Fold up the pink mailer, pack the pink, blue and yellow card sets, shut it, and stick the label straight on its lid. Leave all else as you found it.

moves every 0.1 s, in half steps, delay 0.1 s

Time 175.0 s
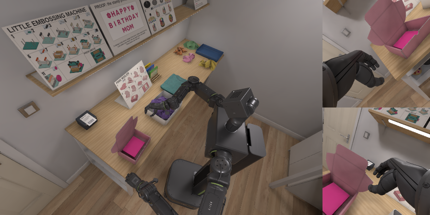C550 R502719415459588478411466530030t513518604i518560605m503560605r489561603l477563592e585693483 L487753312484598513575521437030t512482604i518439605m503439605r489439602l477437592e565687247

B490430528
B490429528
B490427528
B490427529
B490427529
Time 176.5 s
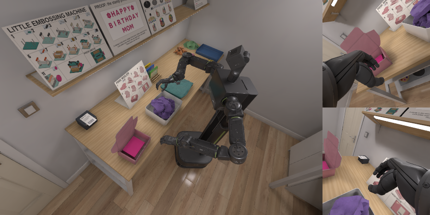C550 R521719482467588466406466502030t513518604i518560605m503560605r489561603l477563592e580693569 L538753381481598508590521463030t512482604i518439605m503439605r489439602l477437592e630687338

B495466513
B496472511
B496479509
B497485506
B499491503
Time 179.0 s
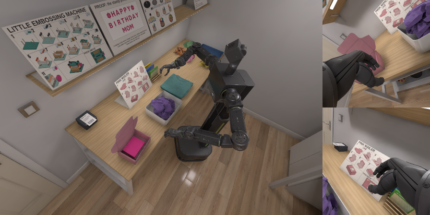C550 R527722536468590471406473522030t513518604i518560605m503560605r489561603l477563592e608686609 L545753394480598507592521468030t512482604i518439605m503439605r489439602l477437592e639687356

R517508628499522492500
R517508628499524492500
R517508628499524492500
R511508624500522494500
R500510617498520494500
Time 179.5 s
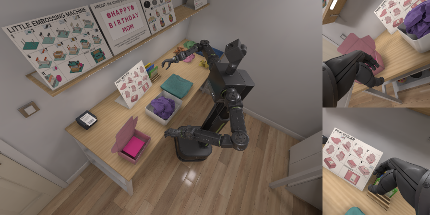C550 R531724567468592476411479540030t513518604i518560605m503560605r489561603l477563592e627681614 L545753394480598507592521468030t512482604i518439605m503439605r489439602l477437592e639687356

R480514609498516494500
R459518598498512494500
R436522587498508494500
R419526576498506494500
R406528569498504494500
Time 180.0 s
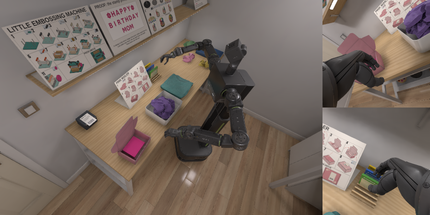C550 R525727590470593477415484550030t513518604i518560605m503560605r489561603l477563592e629679614 L545753394480598507592521468030t512482604i518439605m503439605r489439602l477437592e639687356

R398530565498502494500
R395530562498500494500
R397534561498500494500e391532463
R410550552497500491500
R430566541493502488500
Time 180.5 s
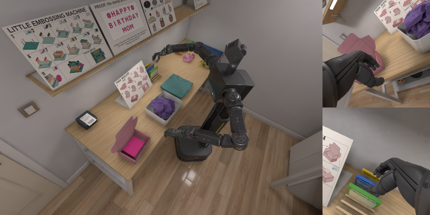C550 R504734605475593475414491551030t513518604i518560605m503560605r489561603l477563592e610687610 L545753394480598507592521468030t512482604i518439605m503439605r489439602l477437592e639687356

R453574524493502488500
R476572511
R491548503499500496500
hold
R502506499
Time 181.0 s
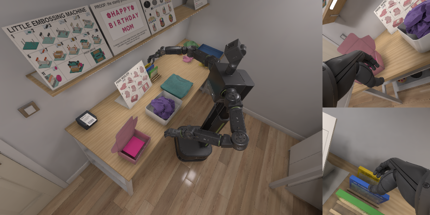C550 R494748611482594471414499551030t513518604i518560605m503560605r489561603l477563592e595693601 L544753394480598507592521468030t512482604i518439605m503439605r489439602l477437592e639687356

hold
hold
hold
hold
R503496497
R502496495
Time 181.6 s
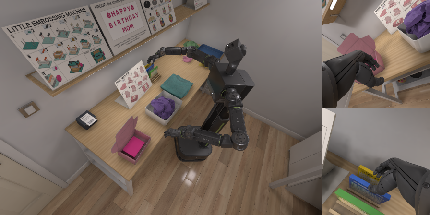C550 R494750611482594471414500551030t513518604i518560605m503560605r489561603l477563592e595694601 L545753394480598507592521468030t512482604i518439605m503439605r489439602l477437592e639687356

hold
hold
hold
R502532499499502498500
R499562498499504498500
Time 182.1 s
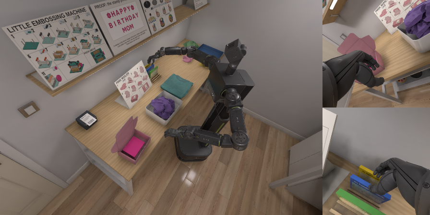C550 R494749611482594471414500551030t513518604i518560605m503560605r489561603l477563592e595694601 L545753394480598507592521468030t512482604i518439605m503439605r489439602l477437592e639687356

R499582498
R500576500
R503552501
hold
hold
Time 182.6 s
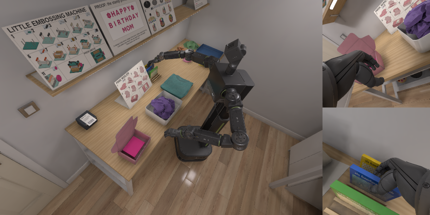C550 R493764611482594470415501553030t513518604i518560605m503560605r489561603l477563592e591700597 L545753394480598507592521468030t512482604i518439605m503439605r489439602l477437592e639687356

Rt500502500i500498500m500497500r500496500l500497500
Rt500504500i500495500m500495500r500494500l500495500
Rm500495500r500494500
Rt500503500i500495500m500495500r500494500l500495500
Rt500503500i500495500m500495500r500494500l500495500
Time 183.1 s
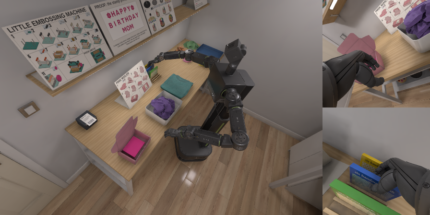C550 R493764611482594471415501553021t513522604i518556605m504555605r489555603l477558592e591701597 L545753394480598507592521468030t512482604i518439605m503439605r489439602l477437592e639687356

Ri500495500m500495500r500494500l500495500
Rt500503500i500495500m500495500r500494499l500495500
Rt500503500i500495500m500495500r500494499l500495500
Rt500499500i500495500m500495500r500499500l500495500
Ri500495500m500498500l500494500
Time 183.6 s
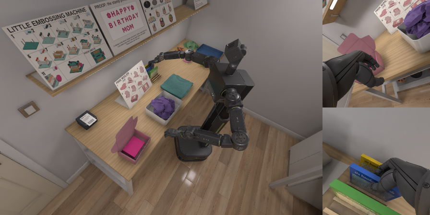C550 R493764611482594471415500553012t513524604i518549605m504549606r489548602l477551592e591701597 L545753394480598507592521468030t512482604i518439605m503439605r489439602l477437592e639687356

Rt500501500r501499500l500494500
Rt500508499i500498499m500499499r501498499
Rt501514497i499497498m500497498
Rt501517495i499495497m500496498r500498499
Rl501498499
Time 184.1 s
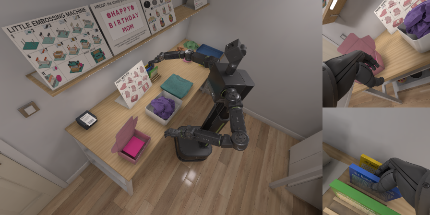C550 R493764611482594471415501553010t513524605i517546605m503547605r490546602l476545592e591701597 L545753394480598507592521468030t512482604i518439605m503439605r489439602l477437592e639687356

Ri500493498m500495499
Rt501515496m500495498
hold
R502498499500502500500
hold
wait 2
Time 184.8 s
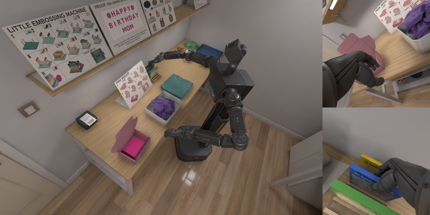C550 R493764611482594471415501553009t513524605i518546605m503546605r489546602l477545592e591701597 L545753394480598507592521468030t512482604i518439605m503439605r489439602l477437592e639687356

R504468499
R504434499
R502402499e513452523
R504388499
R504378499
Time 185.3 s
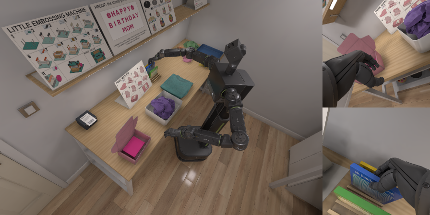C550 R493756611482594471415500553009t513524605i518546606m503546605r489546602l477544592e593696599 L545753394480598507592521468030t512482604i518439605m503439605r489439602l477437592e639687356

R504374499
R512378493501500502500
R526390484
R554418467504500505500
R583446448505498509500
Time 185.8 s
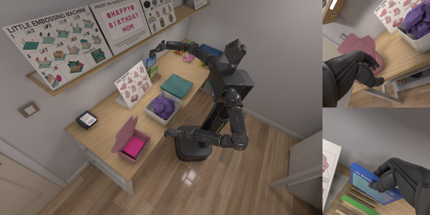C550 R495728609481594472416499554009t514525605i518547606m503546605r490545602l477543592e598687604 L545753394480598507592521468030t512482604i518439605m503439605r489439602l477437592e639687356

R604470436506498511500t499515495i499492497l499500500
R614480428506498511500
R614484426506498511500
R610484423506498511500
R598488417504496511500
